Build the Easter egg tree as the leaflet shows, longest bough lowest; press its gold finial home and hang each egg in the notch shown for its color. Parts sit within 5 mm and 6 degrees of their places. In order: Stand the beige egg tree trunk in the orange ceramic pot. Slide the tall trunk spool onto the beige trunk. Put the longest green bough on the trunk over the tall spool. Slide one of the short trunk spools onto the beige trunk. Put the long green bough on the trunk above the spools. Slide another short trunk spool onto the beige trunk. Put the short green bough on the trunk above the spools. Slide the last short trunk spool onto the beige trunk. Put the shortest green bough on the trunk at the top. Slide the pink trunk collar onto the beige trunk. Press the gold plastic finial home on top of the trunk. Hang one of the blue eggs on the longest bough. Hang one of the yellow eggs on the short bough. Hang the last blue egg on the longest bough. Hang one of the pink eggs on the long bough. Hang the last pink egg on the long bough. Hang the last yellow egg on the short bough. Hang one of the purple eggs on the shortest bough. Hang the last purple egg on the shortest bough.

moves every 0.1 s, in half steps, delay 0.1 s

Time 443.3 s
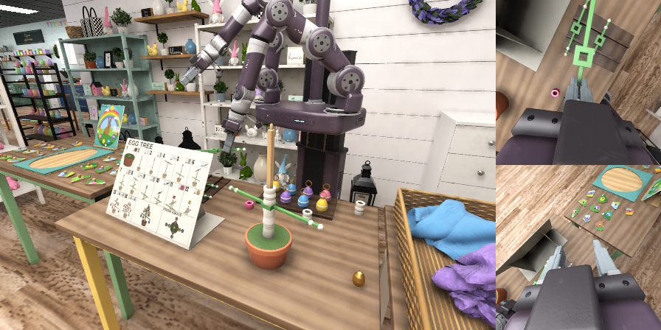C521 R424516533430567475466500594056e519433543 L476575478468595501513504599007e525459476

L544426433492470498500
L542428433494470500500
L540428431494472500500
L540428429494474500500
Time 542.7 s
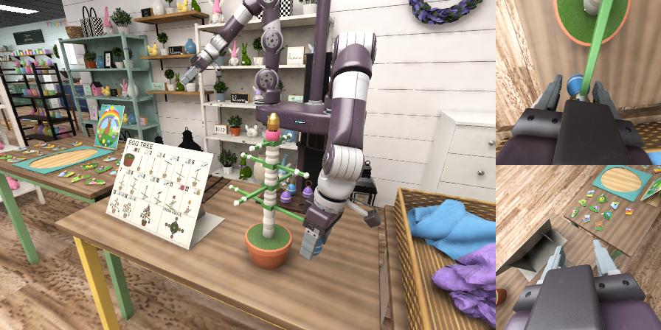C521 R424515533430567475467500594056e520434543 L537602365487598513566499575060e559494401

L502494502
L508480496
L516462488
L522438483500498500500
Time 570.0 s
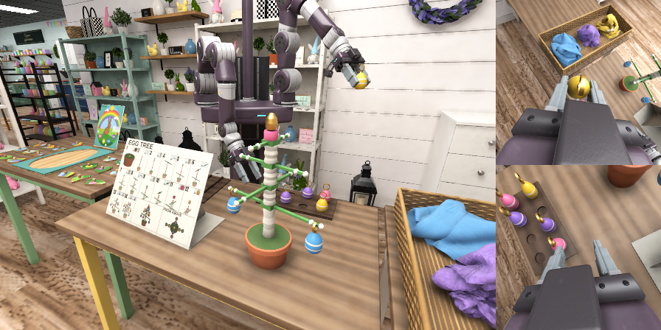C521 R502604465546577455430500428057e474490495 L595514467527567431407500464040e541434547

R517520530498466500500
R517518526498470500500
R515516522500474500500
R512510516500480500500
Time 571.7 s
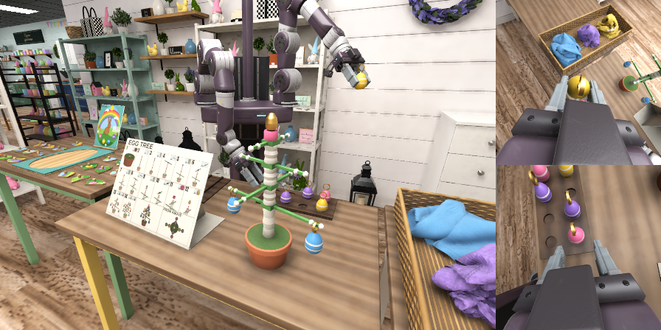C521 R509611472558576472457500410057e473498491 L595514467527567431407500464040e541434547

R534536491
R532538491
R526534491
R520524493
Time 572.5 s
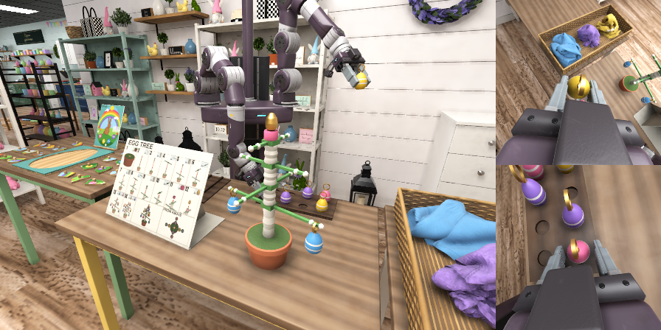C521 R519623468558576472457500410057e482510491 L596514467527567431407500464040e541434547

hold
hold
R498498502500500500460
R498498502500500500460
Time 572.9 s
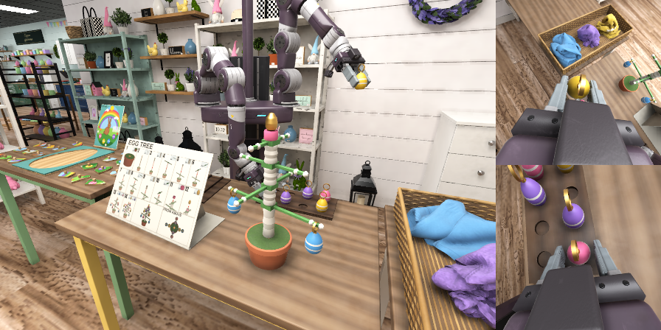C521 R520624468558576472457500410054e482511491 L596514467527567431407500464040e541434547

R498498502500500500460
hold
R498488500
R498472500
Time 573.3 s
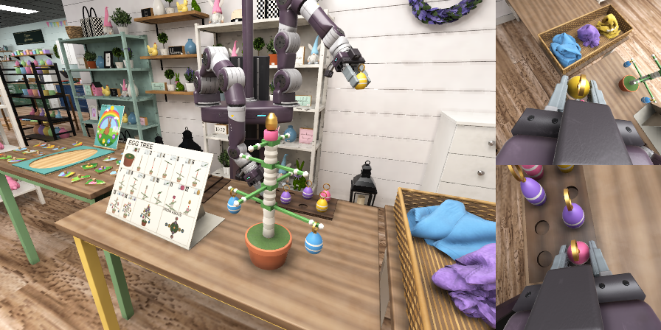C521 R519624468558577472457500410040e482511491 L596514467527567431407500464040e541434547

R498448500
R496428502
R486424500500502500500
R476434495500504500500
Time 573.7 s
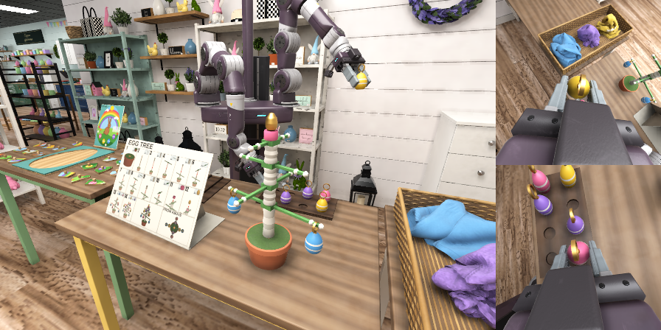C521 R519611468558577472457500410040e481500492 L596514467527567431407500464040e541434547

R462446489500506500500
R444452483500508500500
R433452478500510500500
R425450474500512500500
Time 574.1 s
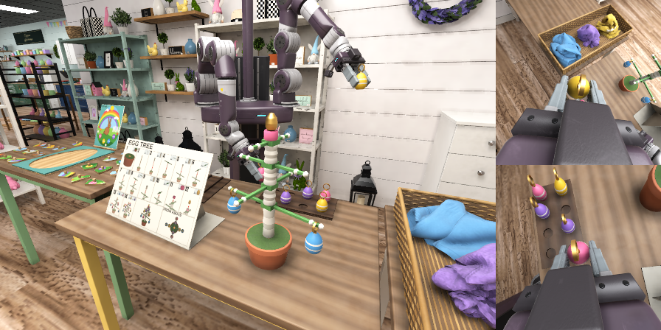C521 R509599465556577469452499412040e474488493 L596514467527567431407500464040e541434547

R427452476500512500500
R435458480500512500500
R450468485500510500500
R466478489
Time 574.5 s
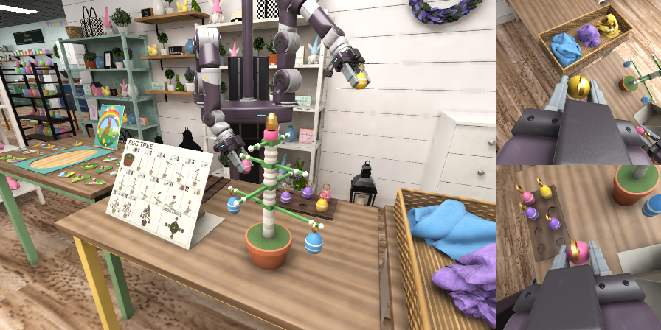C521 R494589460554576464445500417040e461478493 L595514467527567431407500464040e541434547

R480486495500504500500
R490494498
hold
hold
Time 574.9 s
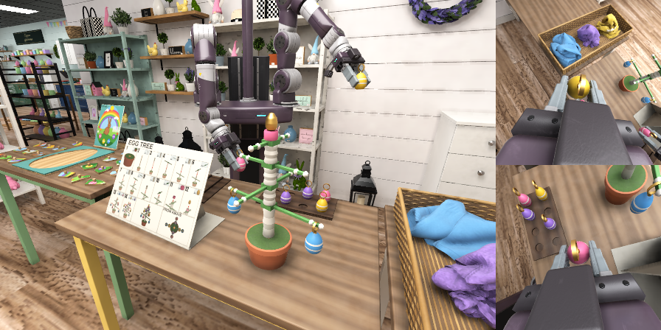C521 R491587459553576463443500418040e458475494 L595514467527567431407500464040e541434547

R500498502
hold
hold
R500498502
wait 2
B501500501
B506505509
R500500500 B514513524
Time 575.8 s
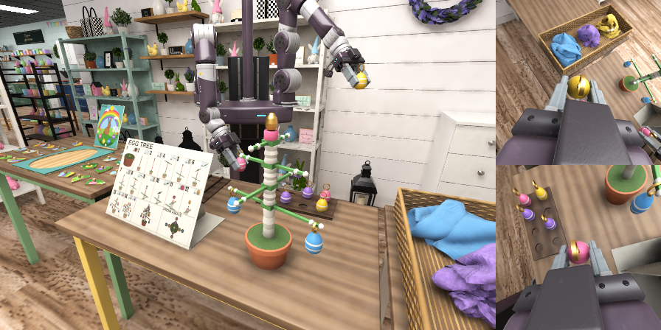C521 R491587459553576463443500418040e458475494 L595514467527567431407500464040e541434547

B524521539
B532528552
B537534561
B540537566
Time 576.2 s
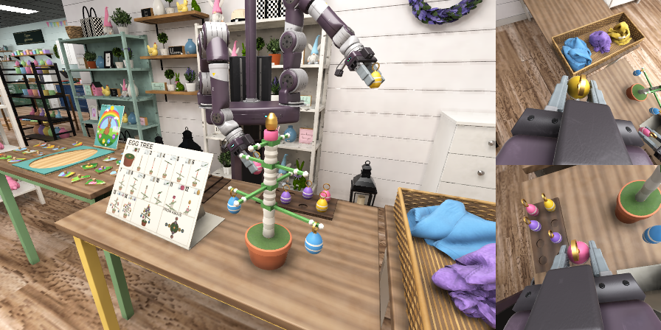C521 R511587449557576469452500412040e474475480 L613514469535567434411500454040e551434542

B540536565
B536533560
B530528551
B522520537
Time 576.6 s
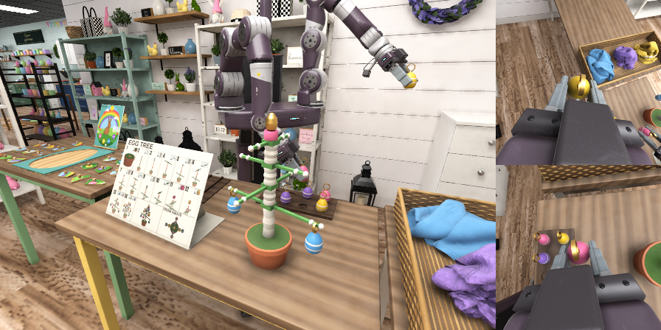C521 R549588436561577481470500405040e506475460 L646515476546567442422500437040e569434536

B513511521
hold
hold
R494496502
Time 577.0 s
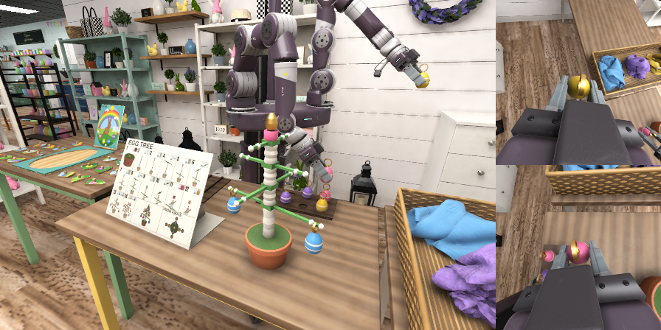C521 R564587434563577485477500403040e519475455 L658515481551567446427500432040e575434535

hold
hold
hold
hold
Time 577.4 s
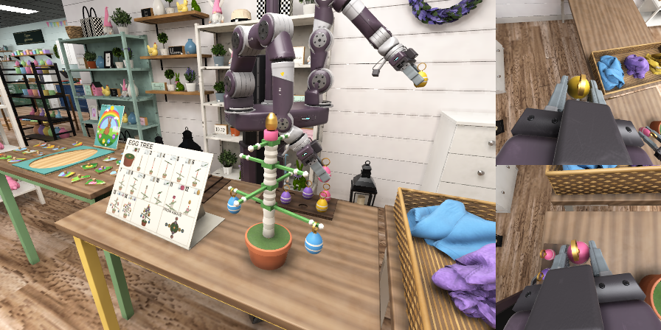C521 R563587435563576485477500403040e519475455 L657514481551567446427500432040e576434534

hold
R482486496500502500500
R464472487500504500500
R446458481500506500500
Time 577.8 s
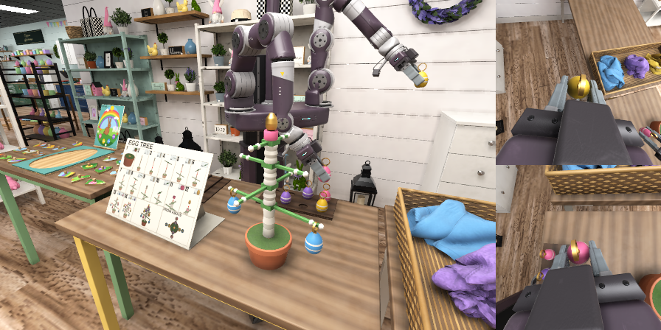C521 R562586434563576485477500403040e518474455 L657514481551567446427500432040e576434534

R431444474500508500500
R425438470500508500500
R423436468500508500500
R423436466500508500500
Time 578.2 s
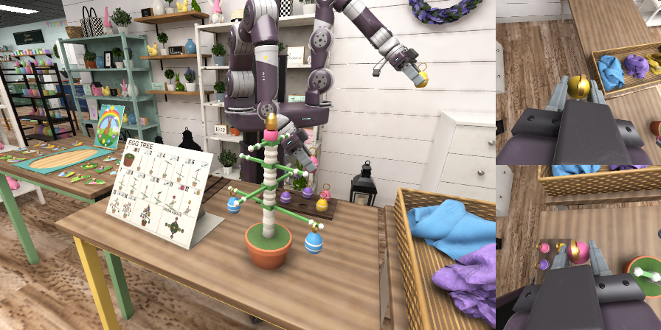C521 R548575429562576481472500404040e505464456 L656514481551567446427500432040e576434534

R425436466500510500500
R425436464500510500500
R425438460500510500500
R423444456502510500500
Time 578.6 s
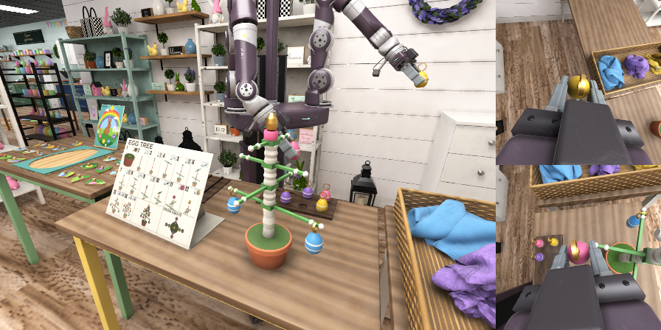C521 R531560421561576477465500406040e493453461 L656514481551567446427500432040e576434534

R421448454500510500500
R417454448500510500500
R415462444500510500500
R418474440500510500500
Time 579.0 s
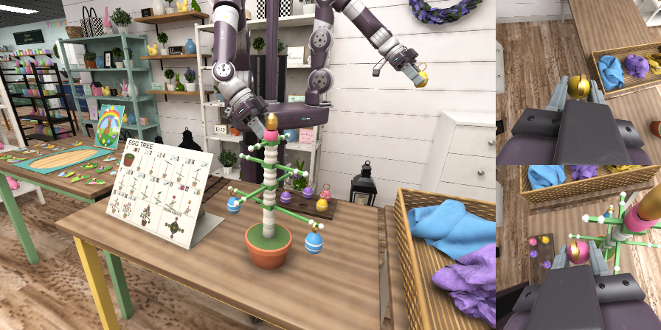C521 R514549411560576473458500409040e484447464 L656514481551567446427500432040e576434534

R420486436500510502500
R422498430500512502500
R424508426498512500500
R430520424498512500500
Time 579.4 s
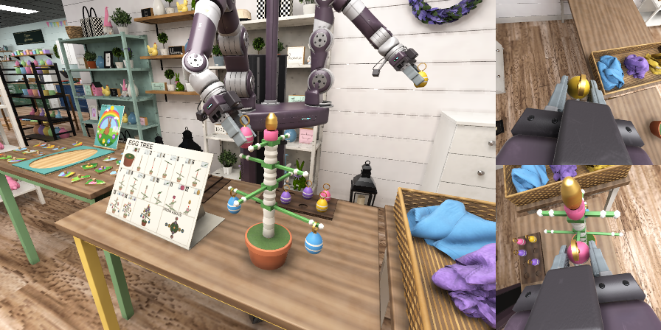C521 R496546397557576469452501412040e476450459 L656514481551567446427500432040e576434534

R436530422500512502500
R446540421498512502500
R456550419498512502500
R468558421498512502500
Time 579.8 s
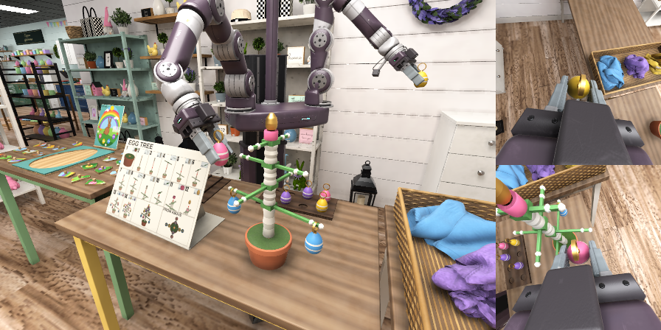C521 R482553380554576465445501416040e468461448 L656514481551567446427500432040e576434534

R478564421498512502500
R488566424498512500500
R496568428498512500500
R502564438496512502500
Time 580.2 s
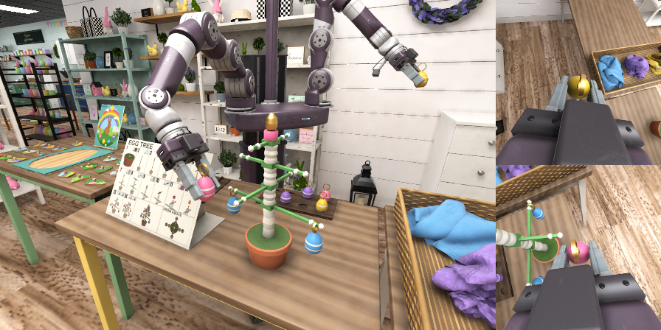C521 R476567362551577462439501421040e465479436 L656514481551567446427500432040e576434534

R505554448496510502500
R505536464
R503524478498504500500
R502510490
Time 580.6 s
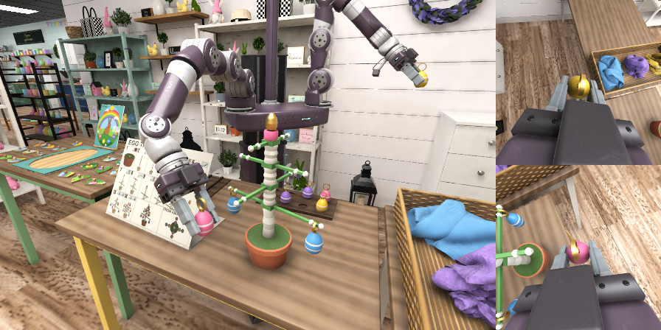C521 R476579351548577458434500424040e465494429 L656514481551567446427500432040e576434534

hold
R502498500
hold
hold
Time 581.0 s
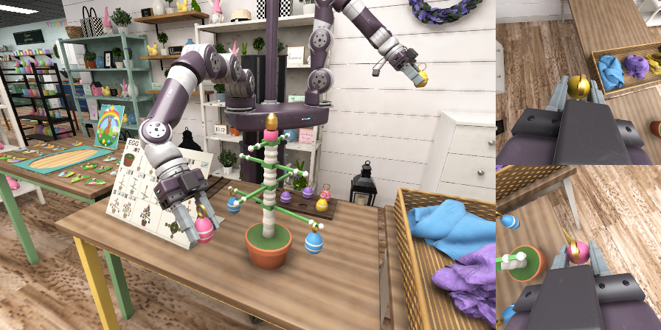C521 R476581349548577457434500425040e466497428 L656514481551567446427500432040e576434534

hold
hold
R502496504
hold
hold
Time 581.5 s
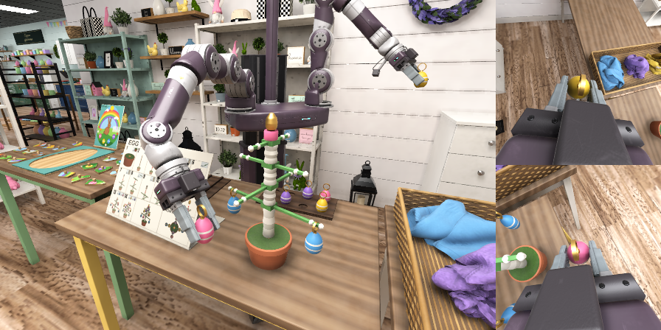C521 R477581349548577457434499425040e466497428 L656514481551567446427500432040e576434534

hold
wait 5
R514502514
R527508529
R539514539
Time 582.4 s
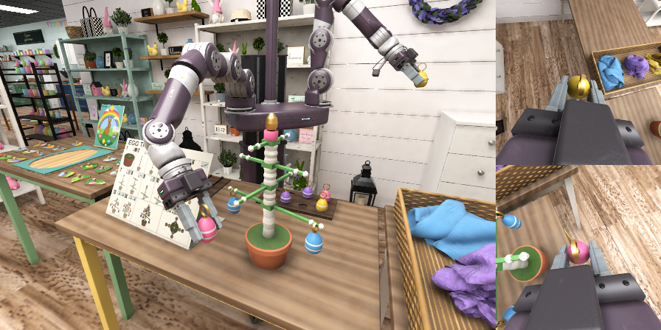C521 R479581351548576457433499425040e466495429 L656514481551567446427500432040e576434534

R543516543500500500500
R543514543
R539510541500500500500
R533504537
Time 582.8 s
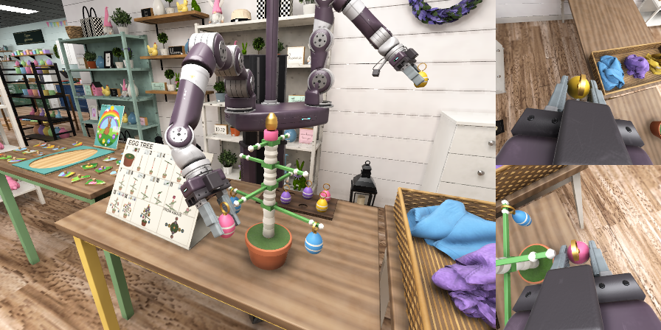C521 R488585360548576456433499426040e471490430 L656514481551567446427500432040e576434534

R527500533
R523500529
R519502523
R512508514
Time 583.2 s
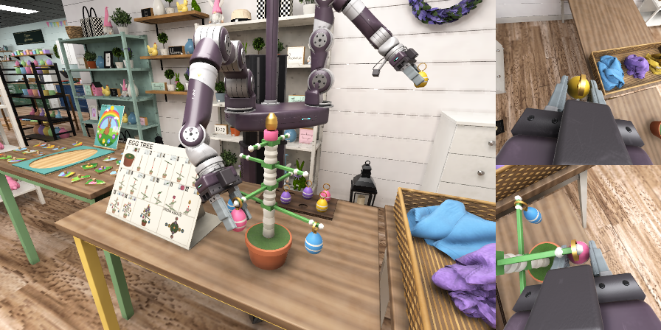C521 R494586366547576456433499426040e474486432 L656514481551567446427500432040e576434534

R504514506500500500520
R500510502
hold
hold
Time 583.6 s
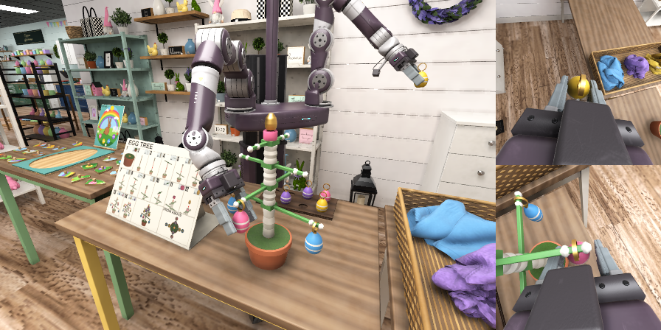C521 R495588367547576456433499426060e475487432 L656514481551567446427500432040e576434534

hold
hold
hold
R490482512
R479464523
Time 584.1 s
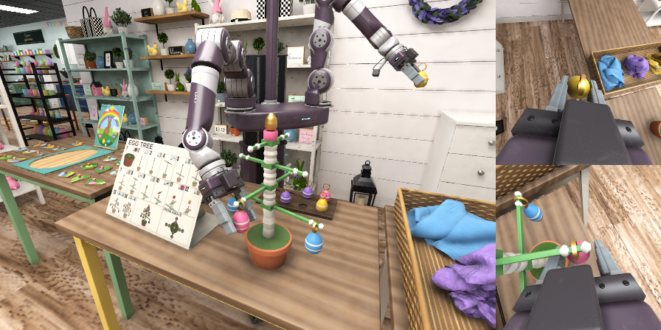C521 R495588367547576456433499426060e475487432 L656514481551567446427500432040e576434534

R467448539
R459442555502500502500
R456448573504502504500
R460460585506502506500
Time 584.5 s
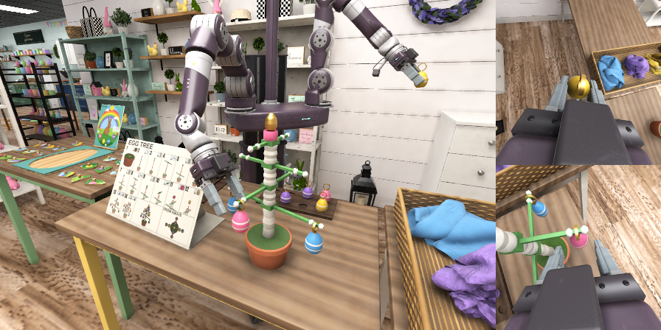C521 R488578375547577456433498426060e471476438 L656514481551567446427500432040e576434534

R461466595508502508500
R463468597508502510500
R467468601510502510500
R471466603510504508500
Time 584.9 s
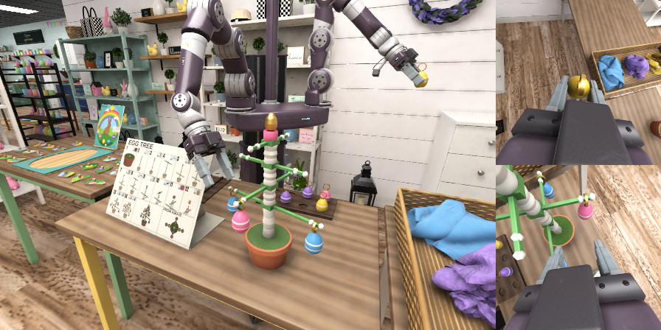C521 R479570394541581458431497428060e468463451 L656514481551567446427500432040e576434534

R479466603510508508500
R489466600510510510500
R508468588512510510500
R526470577512514510497
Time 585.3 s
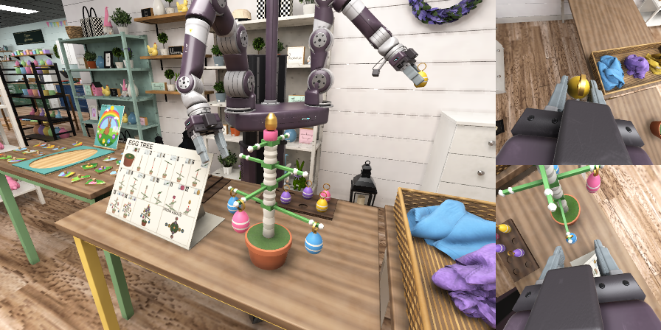C521 R475562416533586460427496432060e470450467 L656514481551567446427500432040e576434534

R546474559510516508500
R567480546510518506500
R585486530508522506500
R598492519508524504500
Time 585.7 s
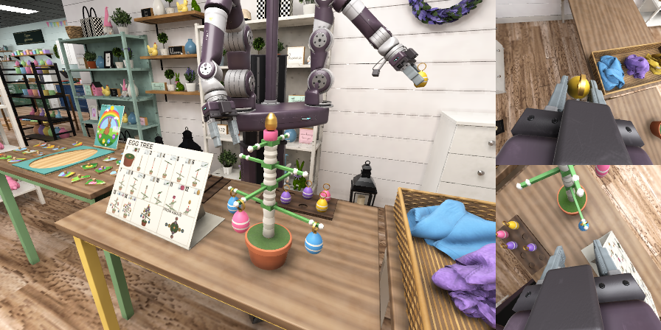C521 R484556429522590463419496441057e481442480 L656514481551567446427500432040e576434534

R606498511508526502500
R606504507506526502500
R608512505504524500500
R606518507504524498500
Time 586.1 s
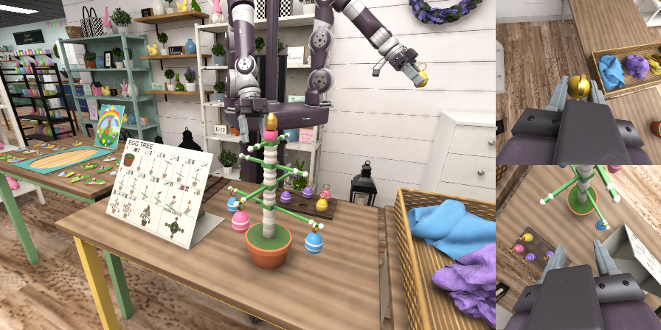C521 R506556432510593464409494459057e493441485 L656514481551567446427500432040e576434534

R602524513506526498500e557524480
R602530519506528498500e565524474
R595538527506528496500
R589548538506528496500
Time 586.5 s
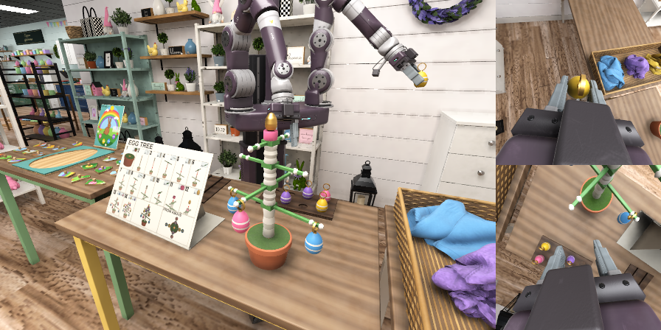C521 R529561434502594465403494479057e505447482 L656514481551567446427500432040e576434534

R579556548506528496500
R569560556506528494500
R562564560506528494500
R558568562508526494500
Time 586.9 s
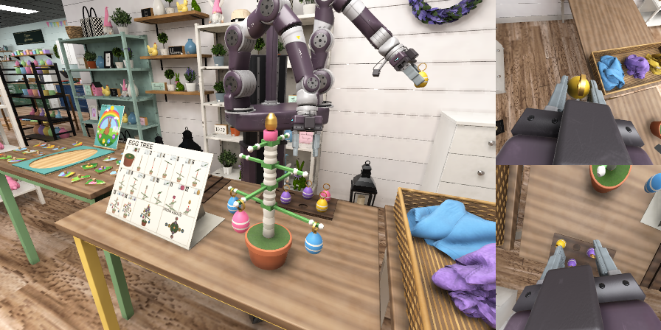C521 R547573443496595469400496501057e521457480 L657514481551567446427500432040e576434534

R558572560508526494500
R561572556508526494500
R563572552510526494500
R563572548510526492500
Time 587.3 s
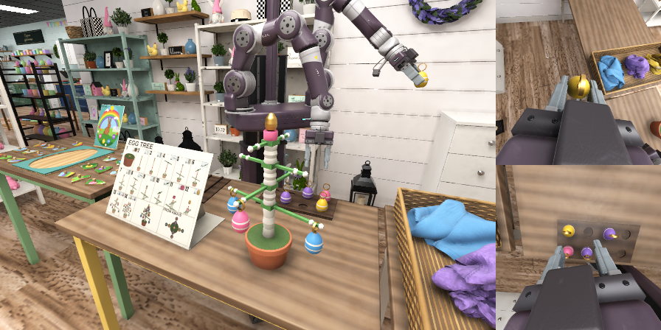C521 R560588455492597475402498521057e536470482 L657514481551567446427500432040e576434534

R559566542508522492500
R549554533506518494500
R535538523506514494500
R524524515504508494500
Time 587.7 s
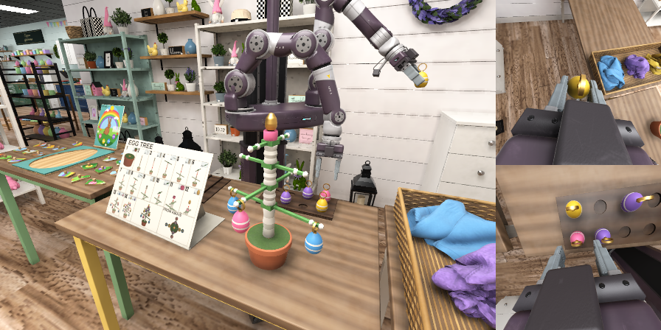C521 R573603464491598482408499538057e548484484 L657514481551567446427500432040e576434534

R512512506502504496500
hold
hold
R498498502
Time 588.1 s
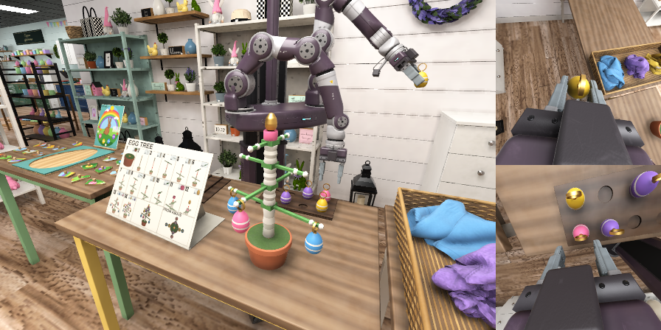C521 R576606466493598484409500542057e550487484 L657514481551567446427500432040e576434535

hold
hold
R496500500
hold
R496500500
hold
hold
R498498500
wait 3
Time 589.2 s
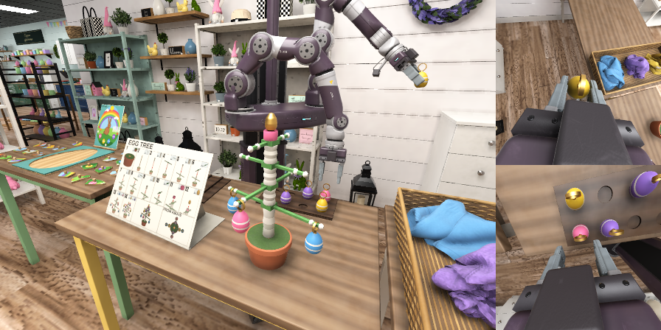C521 R576606466493598484409500542057e550487484 L657514481551567446427500432040e576434534

hold
R494512498
R490528494500502500500
R486542490
R486550488500502500500
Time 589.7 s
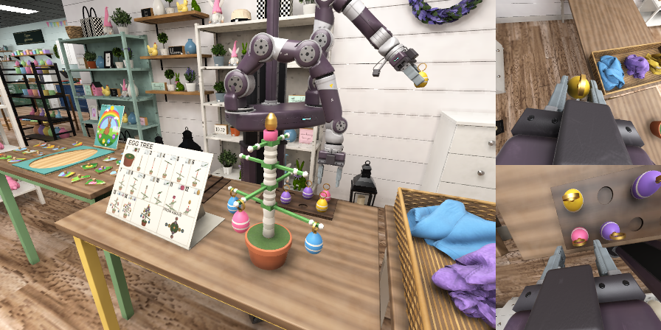C521 R575611465492598484410500543057e551490483 L657514481551567446427500432040e576434534

R488550488
R490546492
R494534496
R496522496
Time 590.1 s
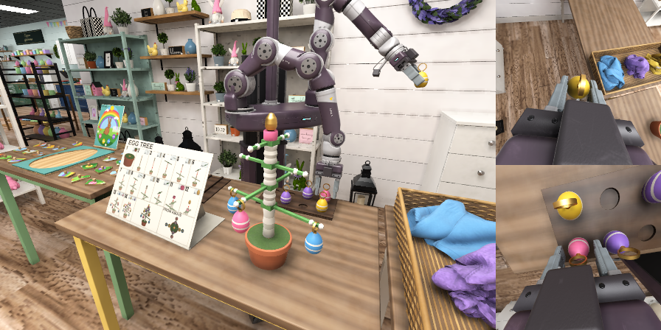C521 R572622462492598485410499544057e552500481 L657514481551567446427500432040e576434534

R498512498
R498508500
hold
hold
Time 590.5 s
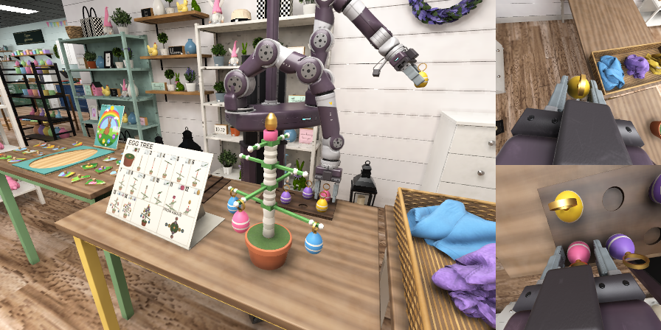C521 R572625462492598485410499544057e553503480 L657514481551567446427500432040e576434534

R498498500
R498498500500500500460
R498498500500500500460
R498498500500500498460
R498498500500500498490
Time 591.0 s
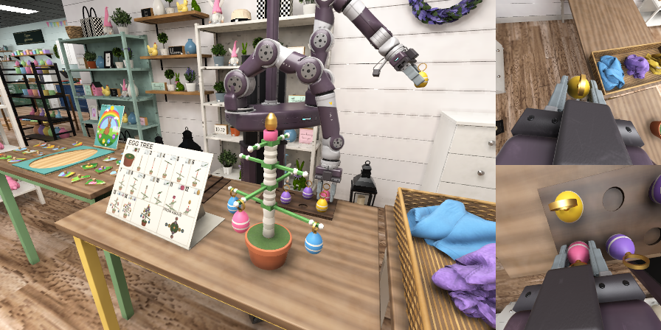C521 R572625462492598485410500544039e553503480 L657514481551567446427500432040e576434534

R498496500500500500490
R498482502500500500490
R498460502
R494436498
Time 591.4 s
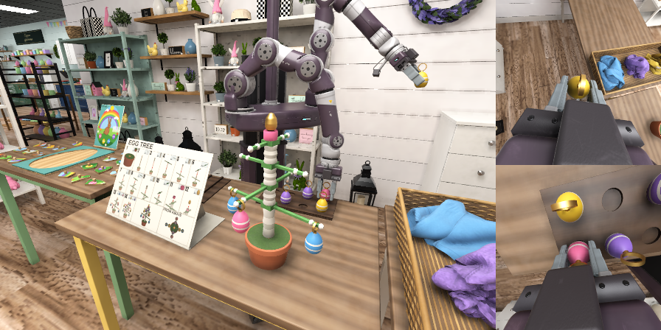C521 R572622462493599485410500544038e552502480 L657514481551567446427500432040e576434534

R490422496500502502500
R482426490500504502500
R472438481500506502500
R461448471500508502500
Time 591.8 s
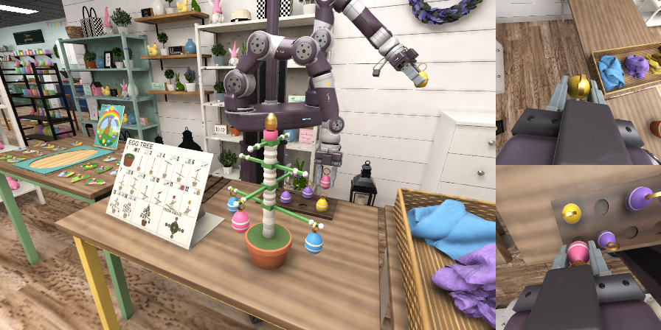C521 R570606460493599484411501545038e548488480 L657514481551567446427500432040e576434534

R447452461500510502500e469452475
R435450456500510502500
R427448454500510502500
R423450456498512502500
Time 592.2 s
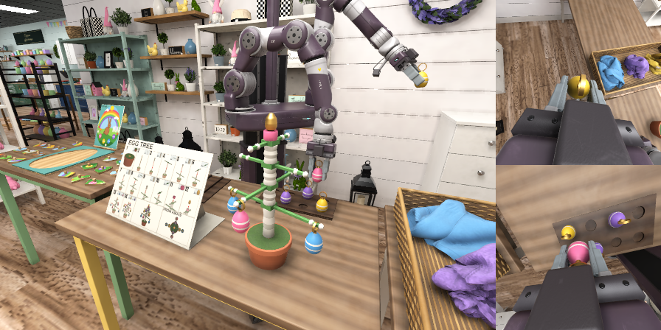C521 R558595452492599485414500551038e539476475 L657514481551567446427500432040e576434534

R421450456498512502500
R421450456500512502500
R421452458500512502500
R421454458500512502500
